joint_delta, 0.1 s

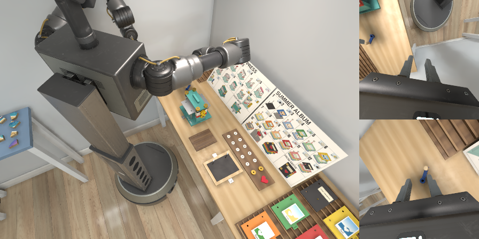R joints 84 37 -121 109 -34 -23 -57, 504 -183 106, 28 30 -91, 49 -86 -14, 40. L joints 115 1 -113 134 -56 4 -115, 330 59 278, 0 0 -100, -44 90 0, 32. Torso joints 853. Base. Camera -341 -548 1027, 48 26 -84, 42 -91 -4

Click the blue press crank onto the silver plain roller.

R492425509531357379819500 L499500499499500500499500 B500500500
